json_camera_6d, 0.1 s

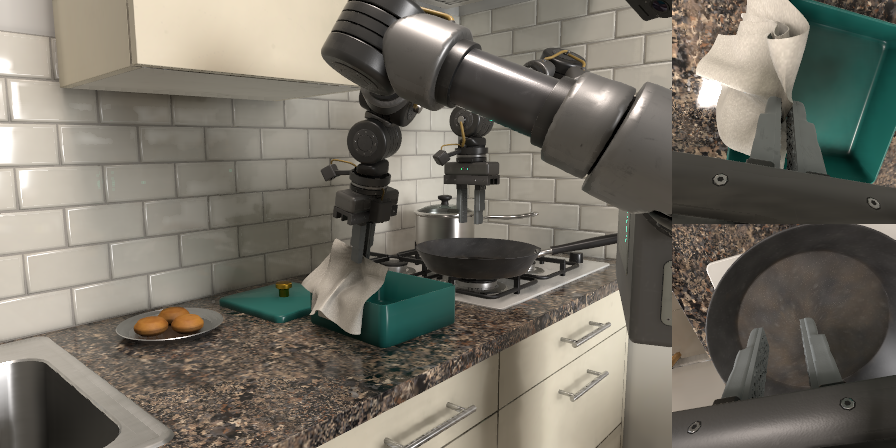R 292 -13 1174, 2 99 13, -68 -8 73, 28. L 44 54 965, -10 93 36, 76 -16 63, 7. Camera 324, -2 -99 -13
{"right": {"position": [0.292, -0.013, 1.174], "rotation": [-0.736, 0.104, -0.669, -0.676, -0.084, 0.732], "gripper": 0.028}, "left": {"position": [0.044, 0.054, 0.965], "rotation": [-0.647, -0.330, 0.687, 0.756, -0.164, 0.634], "gripper": 0.007}}

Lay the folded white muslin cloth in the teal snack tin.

{"right": {"position": [0.292, -0.013, 1.174], "rotation": [-0.736, 0.104, -0.668, -0.676, -0.083, 0.732], "gripper": 0.028}, "left": {"position": [0.068, 0.073, 0.988], "rotation": [-0.646, -0.331, 0.688, 0.757, -0.164, 0.633], "gripper": 0.005}}
